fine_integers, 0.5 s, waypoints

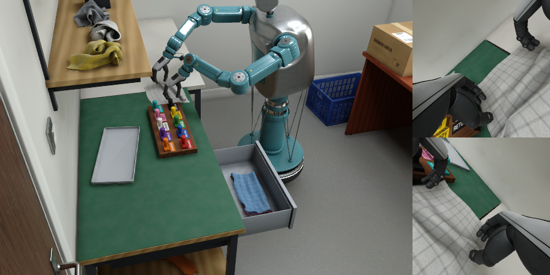R 703 -71 838, 0 0 -100, 97 25 0, 32, tips 15 23 124, 21 71 126, 4 70 126. L 665 114 838, 0 0 -100, -99 -14 0, 30, tips 15 -24 124, 21 -69 126, 4 -69 125. Base. Camera 925 1845 1901, -20 -77 -61, -97 24 1
70306,-7071,83842,-19256,-24806,-64,3190,1509,2333,12410,2132,7050,12562,369,6995,12552,66504,11447,83826,23713,-20552,4,3006,1493,-2408,12448,2094,-6888,12563,374,-6940,12526,0,0,0

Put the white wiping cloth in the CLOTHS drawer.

69959,-7100,83566,-19858,-24412,-29,3218,1524,2340,12420,2134,7043,12564,373,7004,12549,66507,11442,83823,23712,-20552,3,2977,1533,-2385,12455,2091,-6896,12561,378,-6949,12523,2,14,1
